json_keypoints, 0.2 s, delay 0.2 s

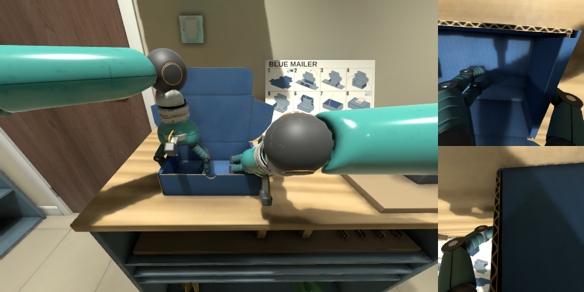R 508 -90 18, 69 0 -72, 0 100 0, 20, tips 0 -21 128, 12 18 129, -12 15 129. L 496 89 18, 3 -2 -100, 0 100 -2, 76, tips 0 47 145, 12 -51 146, -12 -41 146. Base. Head 0 31. Camera 197 0 276, 85 0 -52, 0 -100 0
{"right": {"points": [425.3, -90.5, 104.9, 508.1, -110.5, 18.1, 508.3, -70.4, 18.3], "thumb": [0.0, -20.6, 128.5], "index": [11.5, 17.7, 128.7], "middle": [-11.5, 15.4, 129.5]}, "left": {"points": [491.6, 90.6, 138.1, 495.6, 136.6, 17.4, 495.8, 40.6, 19.0], "thumb": [0.0, 46.9, 145.4], "index": [11.5, -51.3, 145.9], "middle": [-11.5, -41.2, 146.1]}, "base": [0.0, 0.0, 0.000], "head": [-0.002, 0.549]}

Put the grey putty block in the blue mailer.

{"right": {"points": [450.5, -84.5, 174.3, 498.0, -113.5, 65.2, 498.8, -63.9, 63.6], "thumb": [0.0, -24.0, 128.9], "index": [11.5, 22.7, 130.7], "middle": [-11.5, 22.4, 130.5]}, "left": {"points": [490.8, 89.2, 132.0, 494.7, 130.2, 12.1, 494.8, 48.8, 12.0], "thumb": [0.0, 41.0, 145.4], "index": [11.5, -44.9, 146.9], "middle": [-11.5, -41.6, 146.3]}, "base": [0.0, -0.1, 0.000], "head": [0.000, 0.548]}
